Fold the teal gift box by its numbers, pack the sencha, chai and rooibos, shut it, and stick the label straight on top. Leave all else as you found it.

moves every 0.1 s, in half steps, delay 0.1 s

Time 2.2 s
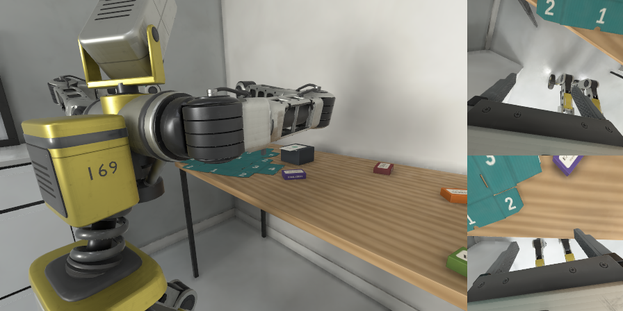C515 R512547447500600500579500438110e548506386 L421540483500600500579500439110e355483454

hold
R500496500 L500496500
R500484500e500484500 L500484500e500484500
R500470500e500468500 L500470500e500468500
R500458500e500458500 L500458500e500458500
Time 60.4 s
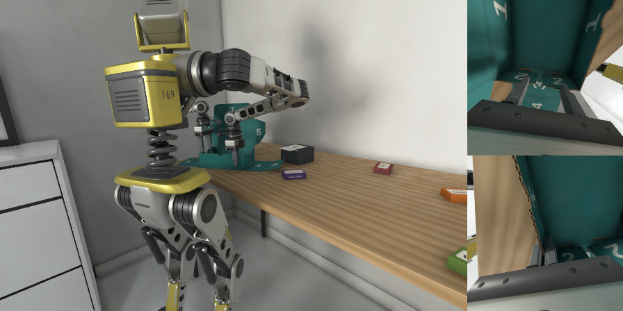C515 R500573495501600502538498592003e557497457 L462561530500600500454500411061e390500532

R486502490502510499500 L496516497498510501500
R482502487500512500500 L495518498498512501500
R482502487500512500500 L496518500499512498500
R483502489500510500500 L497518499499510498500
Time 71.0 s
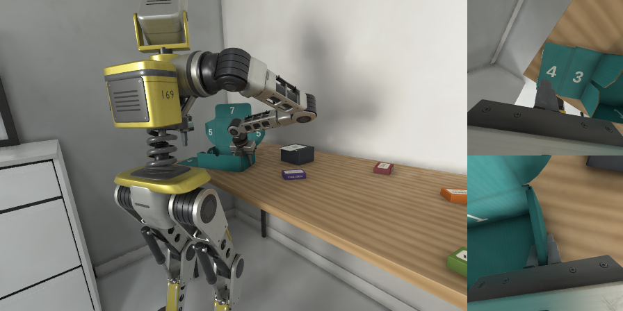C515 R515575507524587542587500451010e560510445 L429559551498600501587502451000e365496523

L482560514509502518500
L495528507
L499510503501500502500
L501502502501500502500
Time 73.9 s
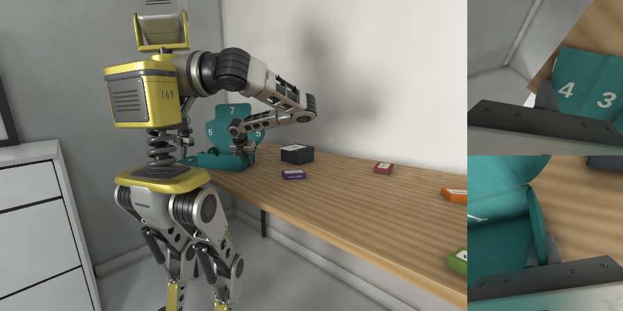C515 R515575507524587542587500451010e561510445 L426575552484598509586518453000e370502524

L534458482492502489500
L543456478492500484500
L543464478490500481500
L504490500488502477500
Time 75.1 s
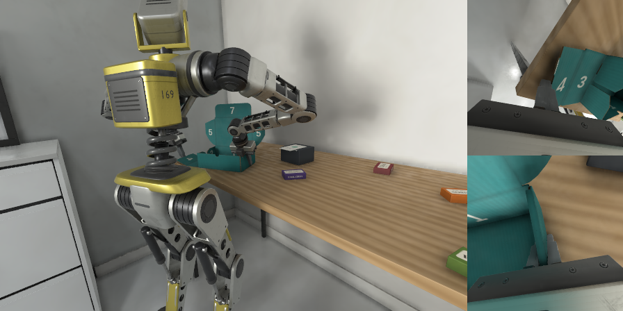C515 R515575507524587542587500451010e560510445 L428576551540589478578454457000e359502517

L545478479488500477500
L543474480499500489500
L545466479512500496500
L550454479522500502500
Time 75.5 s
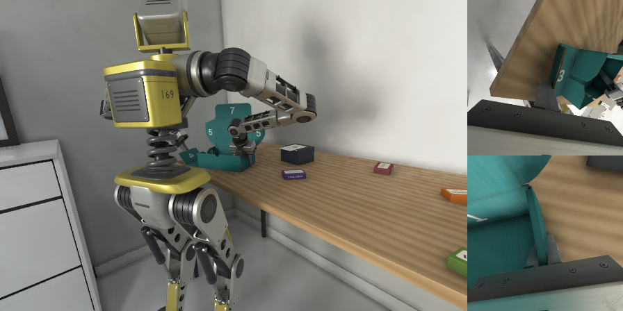C515 R515575507524587542587500451010e560510445 L437570547553581474570441460000e358502516

L561444475525500505500
L562446477529498508500
L563452478531496507500
L565468477529496508500
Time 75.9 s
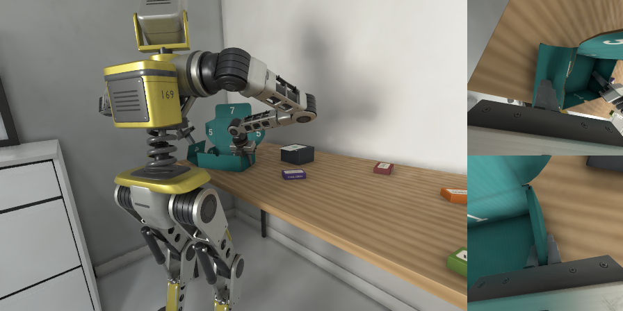C515 R515575507524587542587500451010e560510445 L449558541549587491573454449000e357498517

L563482478526496507515
L552496487522494504500
L537510494518496500540
L527520500514498497535
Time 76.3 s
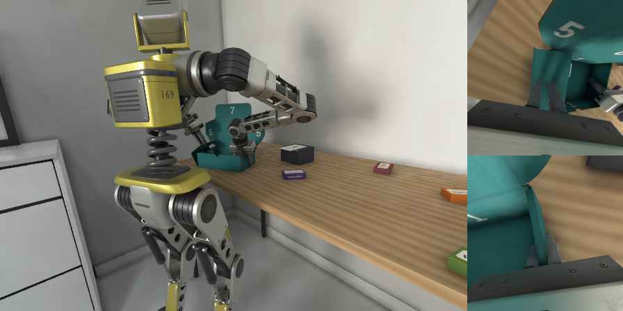C515 R515575507524587542587500451010e560510445 L460555537546588509576466445029e364500521

L522526500512498496525
L519528501511500494500
L517530498513500495492
L514530497517494502500
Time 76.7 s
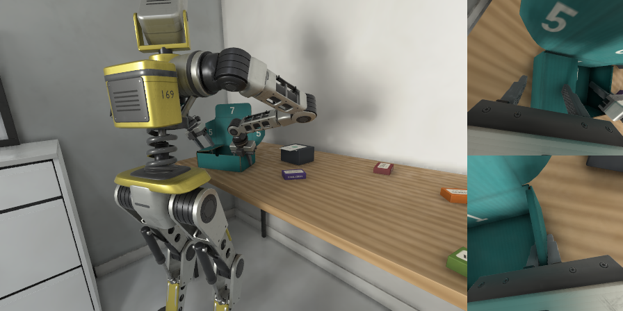C515 R515575507524587542587500451010e560510445 L465559536549585517575468442070e366504521

L512530496519490510476
L507536496519488519500e543530509
L504544495519484524497e555534510
L503546496518482527500
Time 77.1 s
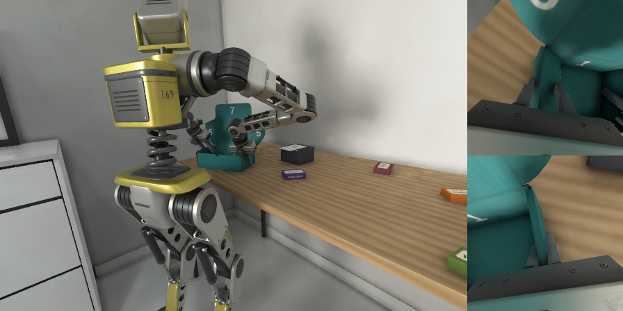C515 R515575507524587542587500451010e560510445 L467566535540585533581484444036e372510522

L499544498513484525500
L496528502506490515500
L491514505501498506484
L489502508
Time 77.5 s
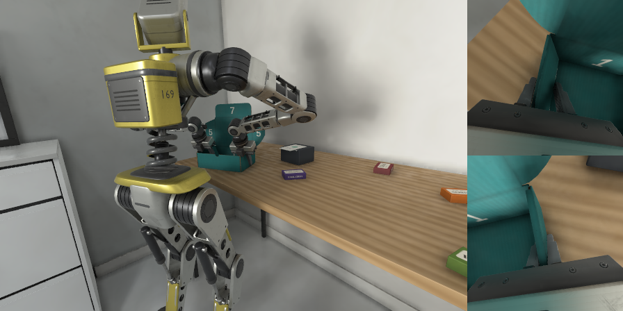C515 R515575507524587542587500451010e560510445 L466572535524586544588500452027e383517523

L494500505498500501490
L494500505498500501490
L499500503500500500492
L499500503500500500492
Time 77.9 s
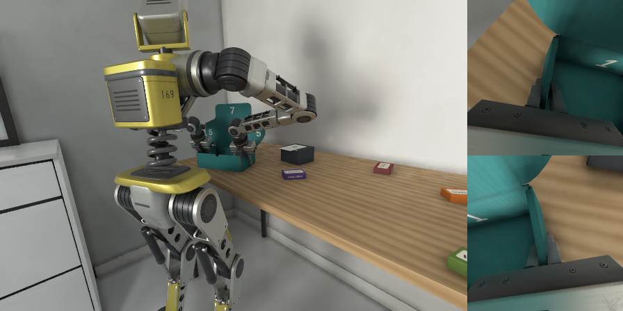C515 R515575507524587542587500451010e560510445 L465572535524587544587500451012e381516522

L503500501500500500494
L503500501500500500495
L504500500500500500495
hold
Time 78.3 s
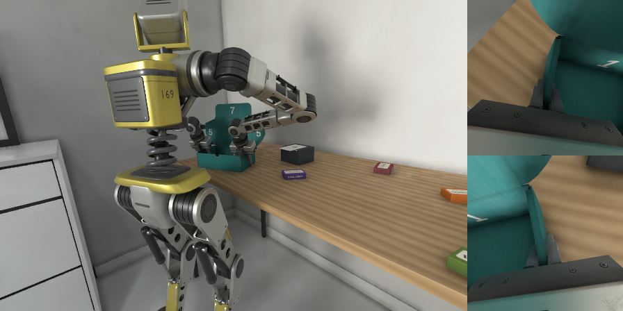C515 R515575507524587542587500451010e560510445 L464572536524587544587500451009e380516522

hold
hold
hold
hold
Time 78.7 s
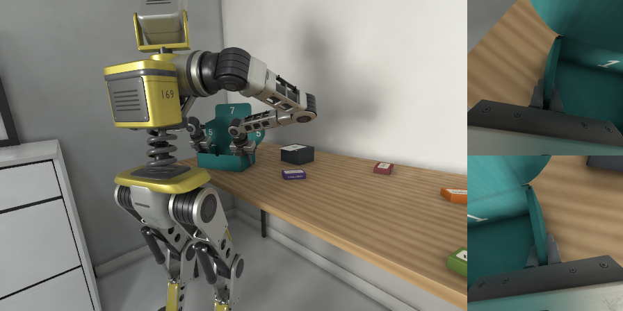C515 R515575507524587542587500451010e560510445 L464572536524587544587500451008e380516522

hold
hold
L506510499499500498509
L506518499
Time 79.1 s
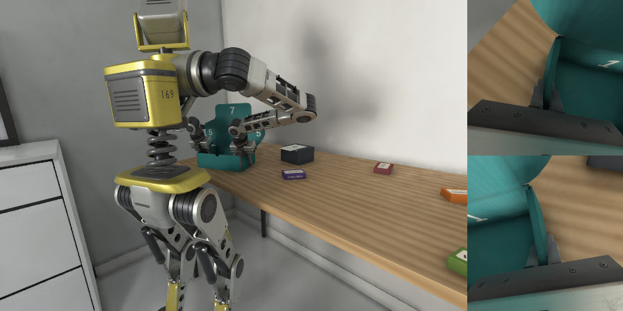C515 R515575507524587542587500451010e560510445 L464572536524587544587500451008e380516522

L506528499
L506536499498502501509
L506538499496502500500
L504542500
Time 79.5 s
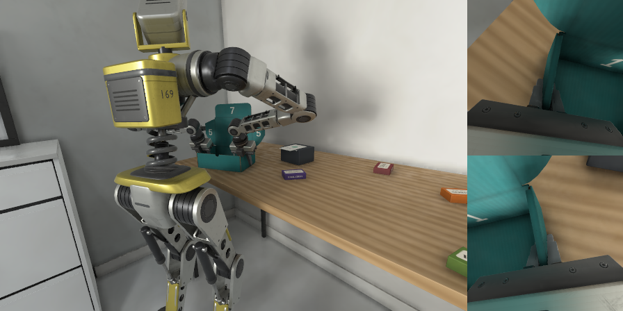C515 R515575507524587542587500451010e560510445 L464575536524586544587501451011e381517522

L504542500499502498509
hold
L505540502
hold
hold
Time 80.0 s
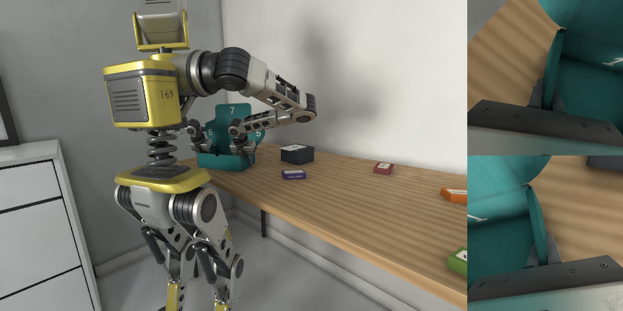C515 R515575507524587542587500451010e560510445 L464576535524587542587500451011e381517522

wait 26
L504536503
L502520504
L498504505
L499496507
L499494507
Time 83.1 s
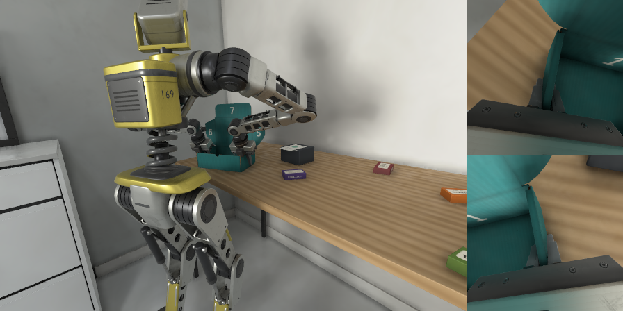C515 R515575507524587542587500451010e560510445 L464575535523588542587500451011e381517522

L499498507504500498508
L500506504
L500514504
L499524503498500501508e500500500
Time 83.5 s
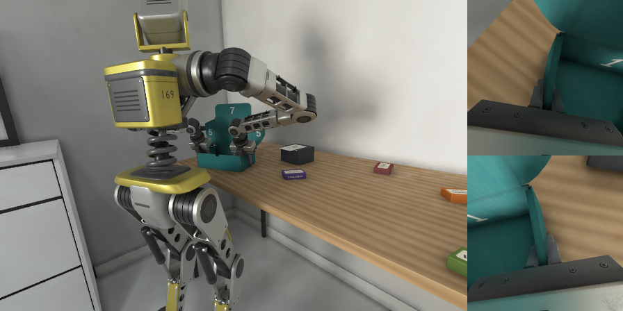C515 R515575507524587542587500451010e560510445 L464574536524587544587500451009e380517522

L499534503
L499540503
L500542504
L500542504
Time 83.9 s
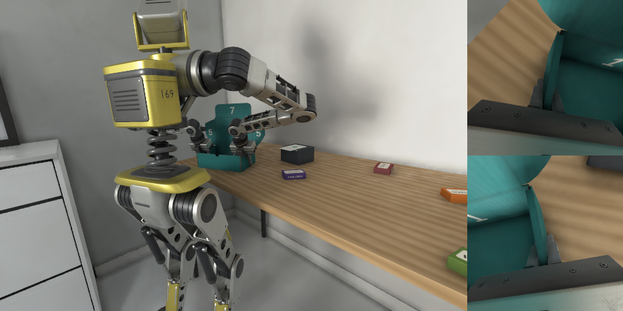C515 R515575507524587542587500451010e560510445 L464575536524587543587500451010e380517522

hold
hold
hold
L501540506503502496509
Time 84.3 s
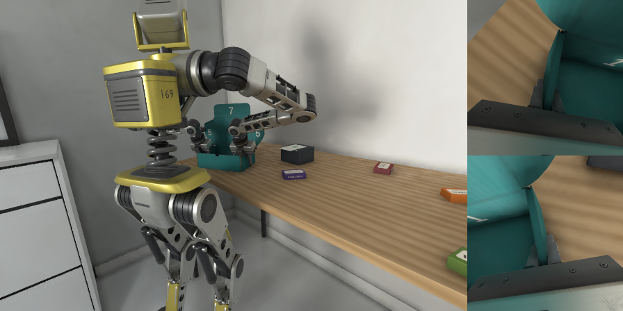C515 R515575507524587542587500451010e560510445 L464576535523588542587500451009e381517522

L501542506
L501544506
hold
hold
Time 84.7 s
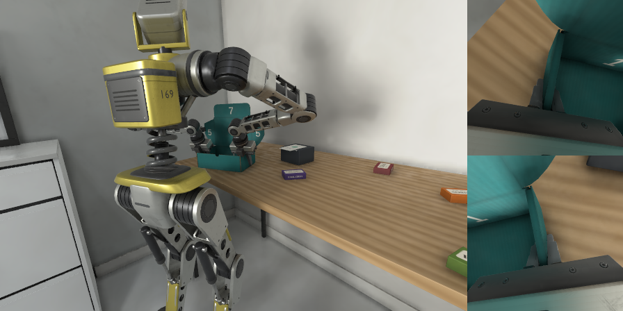C515 R515575507524587542587500451010e560510445 L464576535524588542587499451010e380517522

hold
hold
hold
hold
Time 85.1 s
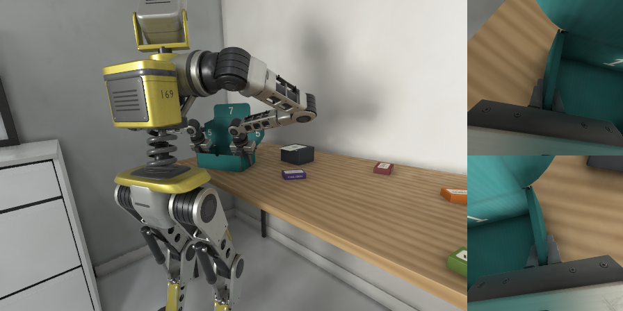C515 R515575507524587542587500451010e560510445 L464576535524588542587499451010e380517522

hold
hold
hold
hold
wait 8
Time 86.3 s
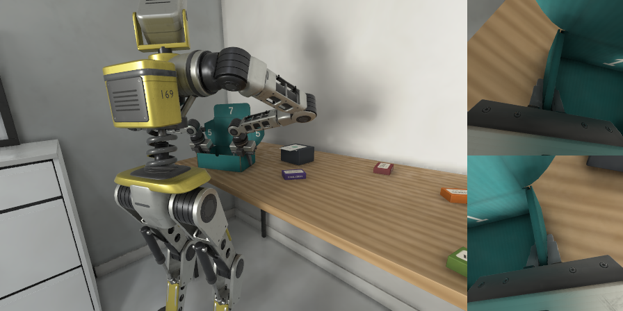C515 R515575507524587542587500451010e560510445 L464576535524588542587499451010e380517522

hold
hold
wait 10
R504510503505498497514 L500516504504500498514
R501498502 L501494502504498498500
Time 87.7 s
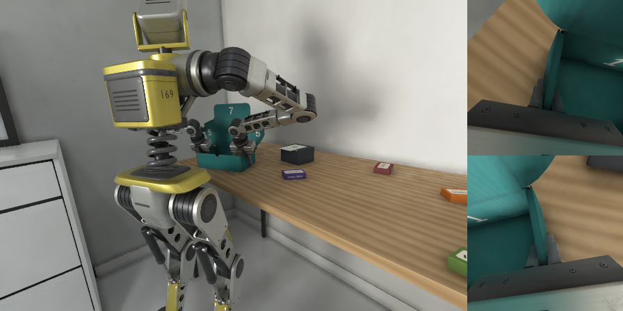C515 R515575507524587542587500451010e560510445 L464576535524588542587499451010e380517522

R501492502 L501486502
R501494502 L501486502
R501496502
hold
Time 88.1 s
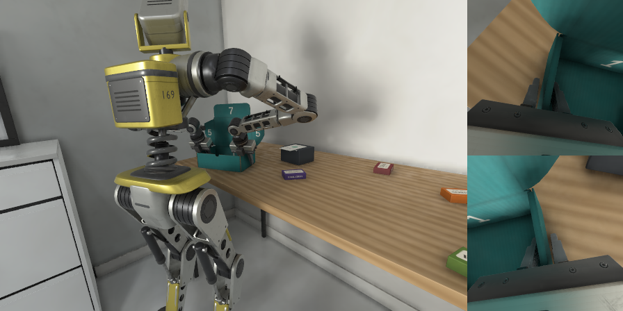C515 R515574507524587544587500451024e561510445 L464574535524587543588500452024e380517522

L502502499502500499500
hold
hold
hold
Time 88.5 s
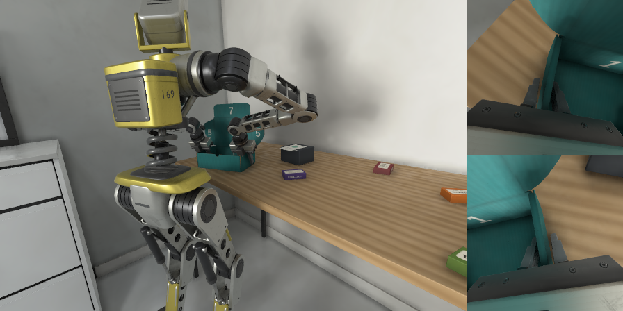C515 R515574507525586545588500452024e561509444 L464573535524587544588500452024e380516522

hold
R500504500 L499504498
R501504497
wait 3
R489458479e508482503 L486458478
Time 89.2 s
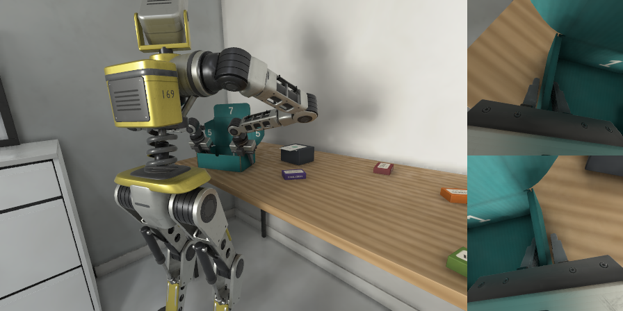C515 R515574507525586545588500452024e561510444 L464573535524587544588500452024e380517522

R482416457498500501505e516466501 L475416457498502501500e481468510
R505408453496504502500e527458482 L467402450498516505500e476454515
R539422462496508505508e538454460 L464408453498532513504
R577452478494510505500e544454434 L464428462494550519500
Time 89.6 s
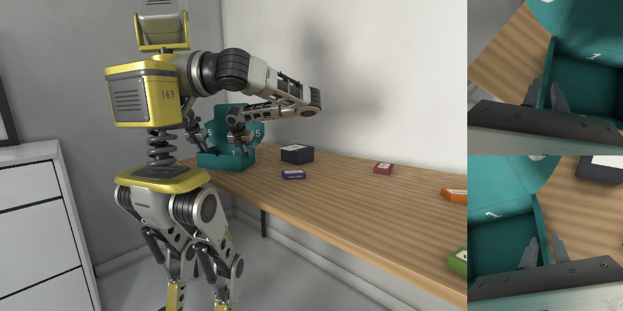C515 R514560499524587543587500451029e565503443 L459559528525587542585500448024e376511524

R603482494493512508507e541460418 L467450472492564524507
R614496499493514508500e532466418 L469462480492572527500
R615500496493512508506e525468422 L468464483492574527510
R611500478493512508500 L464466478492572527500
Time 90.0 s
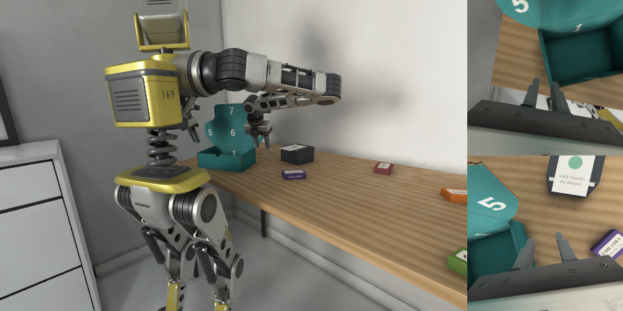C515 R535554497523590537582502443043e573494426 L452546521525593526553509416024e368498525

R606498456492512506506 L462466475493572526505
R595500435492512506500 L459466474492572527500
R584500420494512505506 L459466474492572527503
R579502414494512505500 L459466478491572525500
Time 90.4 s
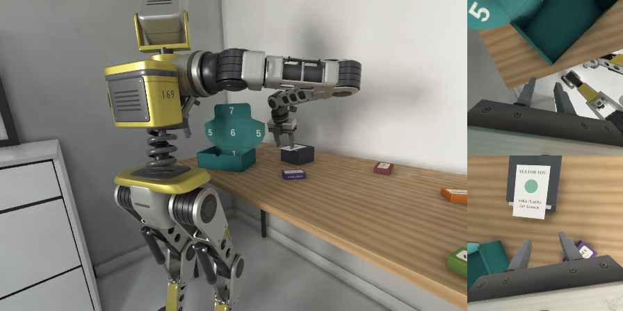C515 R558553488520593530577504436055e576489407 L444538516515599509498509400037e365490524

R576502413493510508506 L463468481492568524500
R573500410493510508500 L477480490495542516500
R569500408494510505505
R562500402494510505500
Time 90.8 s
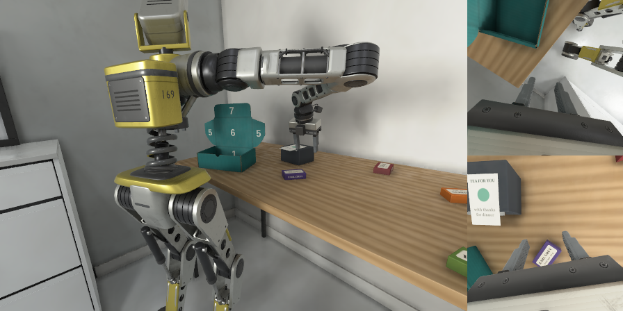C515 R575553468517596524571505430067e572483385 L436532512501600500454500411040e366487526

R555500397494510505505
R546502393494510505500e458474429
R539502389494510505505e454480434
R537500390494510505500
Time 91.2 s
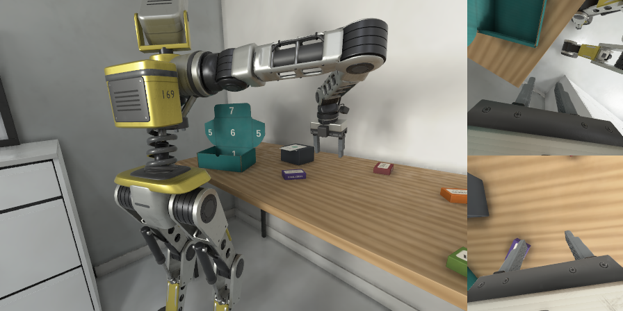C515 R587553445515597518565505424077e564476369 L436532512500600499454499411040e366487526

R537500390494510505505
R536500388494508505500
R536500388494508505504
R529500388494508505500e460488467
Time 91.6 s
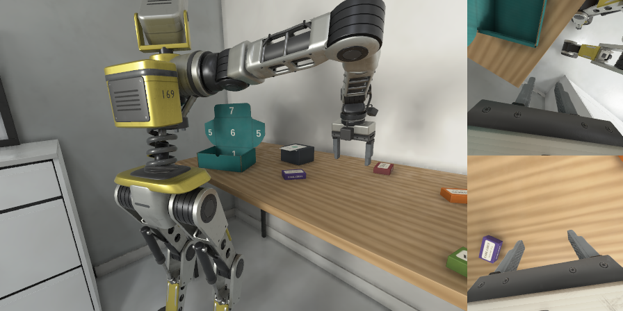C515 R595553421511598513559504420087e553472357 L436532512500600499454499411040e366487526

R521500385494508505504e458492468
R514500384496508505500e457492469
R507500384496508505503e458494472
R502502384496506505500
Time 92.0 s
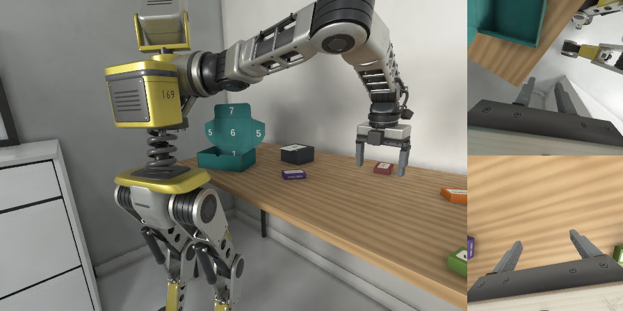C515 R600553395508599509554504416095e544469349 L436532512500600499454499411040e366487526

R502502384496506505504
R504500383495506503500
R504500383495506503503
R502500384496506505500
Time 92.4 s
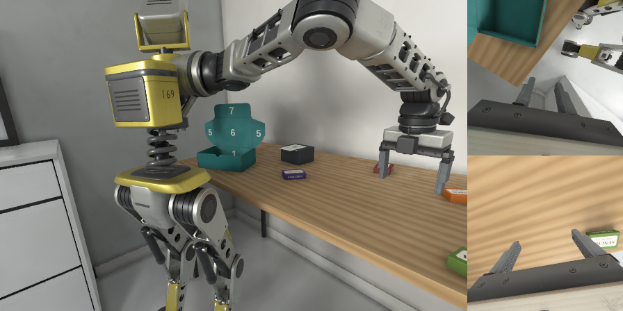C515 R601553369505600506550503413102e536468345 L436532512500600499454499411040e366487526

R502500384496508505504
R502504384494508505500
R503512390495506503500
R503540419496504502500
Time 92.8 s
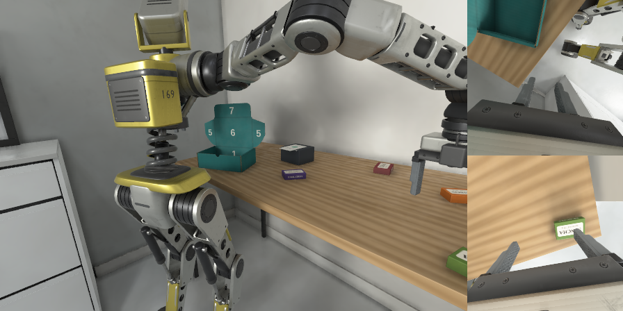C515 R601553343502600503545502410109e534471343 L436532512500600499454499411040e366487526

R502562452
R503550476
R502524490498502501500
R501508497
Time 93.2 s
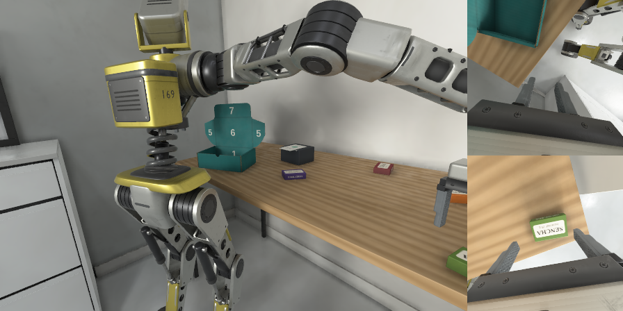C515 R602563330501600502543501410109e537479344 L436532512500600499454499411040e366487526

hold
R500500500
hold
hold
hold
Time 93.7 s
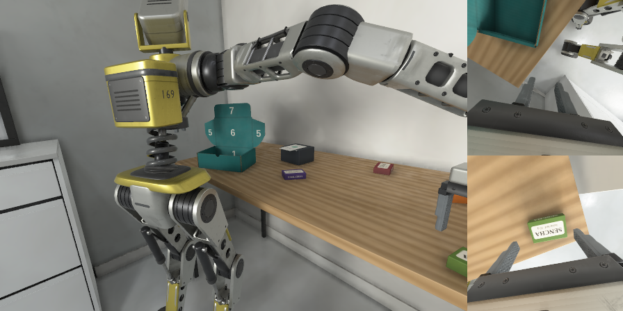C515 R602564330500600501542501409109e538479345 L436532512500600499454499411040e366487526

L500498500
R497498499
hold
hold
hold
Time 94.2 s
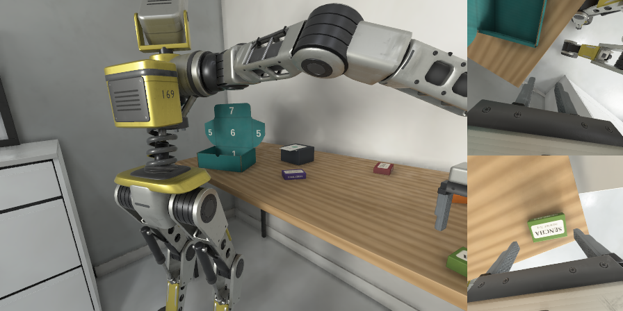C515 R601564330500600501542501409109e537479344 L436531512500600499454499411040e366487526

R509508495497500499500
R513518491497502499500
R510530493
R504540498
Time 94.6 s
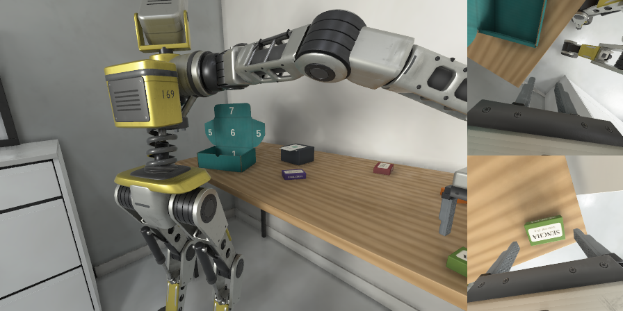C515 R603567329500600500541500409109e539481345 L436531512500600499454499411040e366487526

R500542500
R500540500
R502530499
R502520499
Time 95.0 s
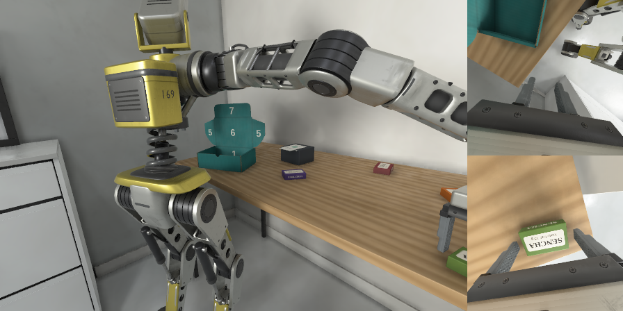C515 R603576329500600500541500409109e541487347 L436531512500600499454499411040e366487526

hold
R498502501
R498500501498500501473
R500500500
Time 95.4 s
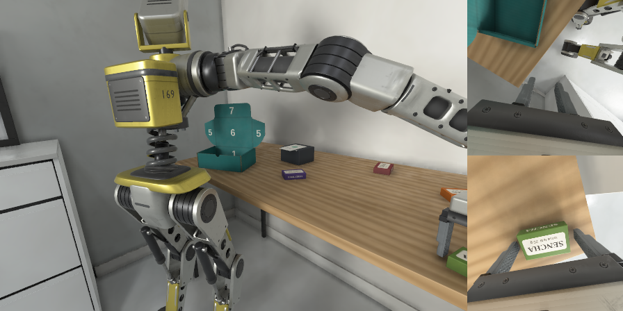C515 R603578329500600500541499409106e542489348 L436531512500600499454499411040e366487526

R500500500500500500500
R500500500
hold
hold
R500450500
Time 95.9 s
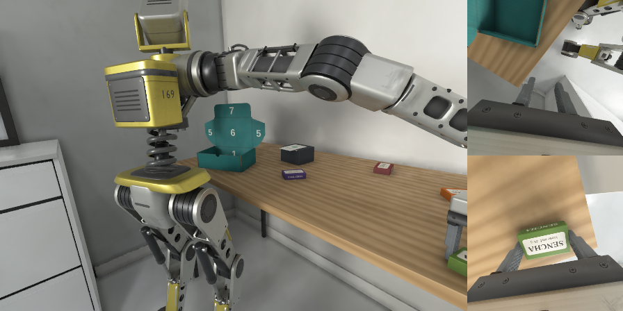C515 R603578328500600499541499409083e542489348 L436531512500600499454499411040e366487526

R499400503
R496386518500496500500
R495398539500492500500
R494430571500486500500
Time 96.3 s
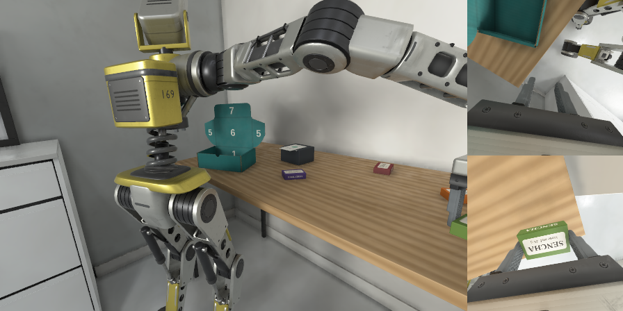C515 R603558331500600499543499410083e538477345 L436531512500600499454499411040e366487526

R489462600501480502500
R487484613501476502500
R486496616502476499500
R487502617502476499500
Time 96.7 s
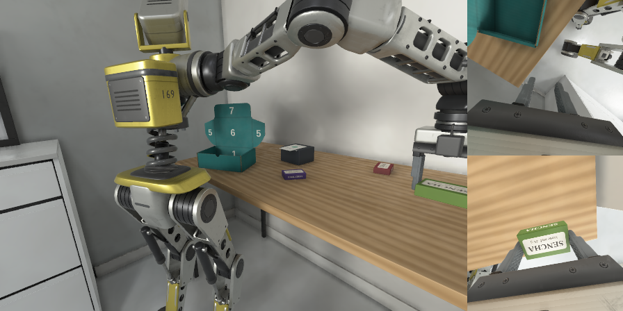C515 R601550353500600499557499418083e535468344 L436531512500600499454499411040e366487526

R487502617501476502500
R486502616501476502500 L500500500
R486502616500476500500e532508517
R486500616500476500500
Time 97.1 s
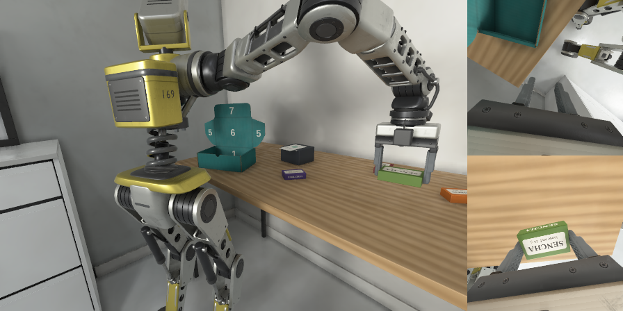C515 R598551379500600499571499430083e539465347 L436531512500600499454499411040e366487526

R484500617503476501500
R478502613501474502500
R471502612500472500500
R464502612500470500500
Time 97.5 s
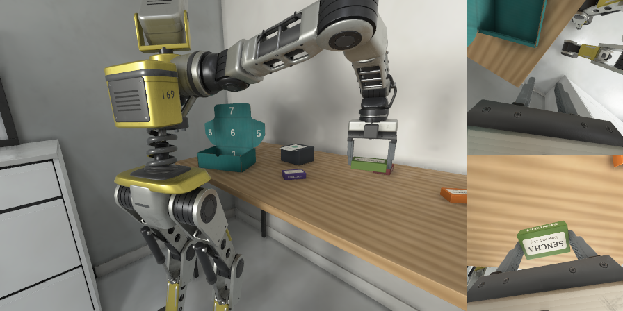C515 R593551404500600499583499445083e549468353 L436531512500600499454499411040e366487526

R457502608500468500500
R454502605501466502500
R451500605501466502500
R449500606502466499500
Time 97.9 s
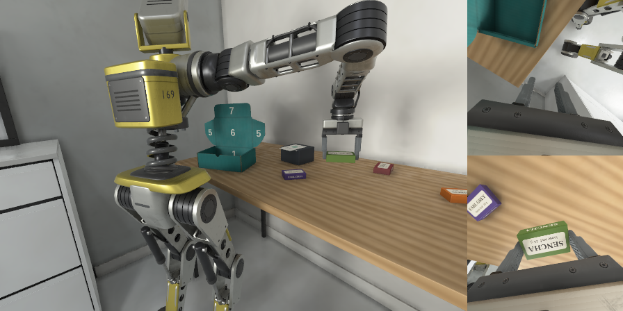C515 R584551428500600499594500467083e559472363 L436531512500600499454500411040e366487526

R448502604502466499500
R442502600500466500500
R436502597500466500500
R427500590501464502500
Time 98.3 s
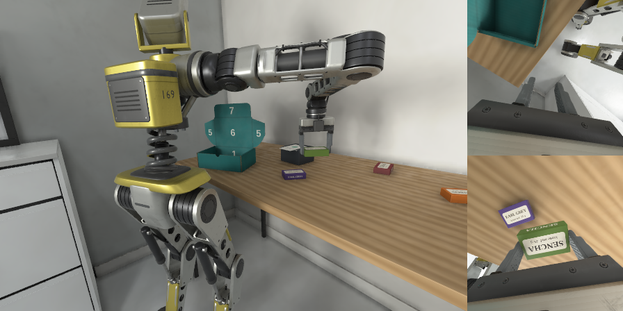C515 R571552451501600499600499493083e570480379 L436531512500600499454500411040e366487526

R419500583501464502500e525526591
R414502577500464500500e519522596
R410502574500462500500e511530598
R409502572501464502500e502530603
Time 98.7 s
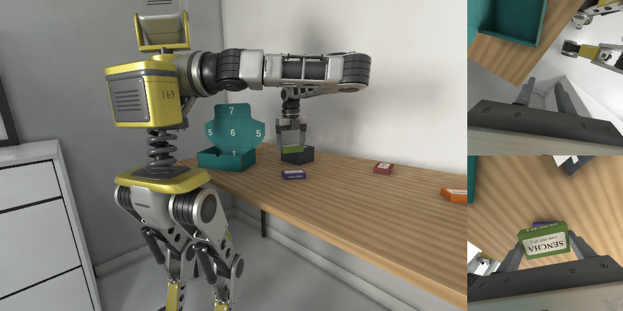C515 R553552469501600499598500521083e575487399 L436531512500600499454500411040e366487526

R409502572501464502500e492528610
R408500571500466500500e484522612
R405500568500468500500e475516612
R403502564500468500500
